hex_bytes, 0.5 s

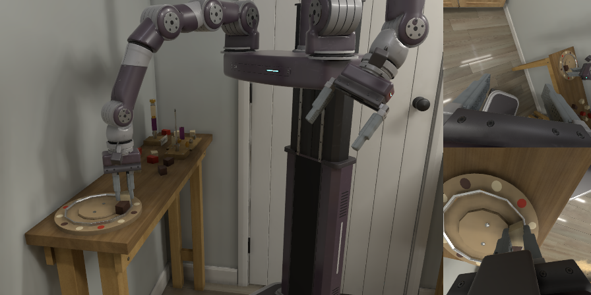R -271 418 916, -1 100 -1, 94 1 33, 24. L 216 181 685, -57 81 -15, -69 -37 62, 94. Base. Camera 463, 0 30 95, 100 1 0

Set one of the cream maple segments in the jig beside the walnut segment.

7F27F4887800800800FFF800800800800800800000800800800
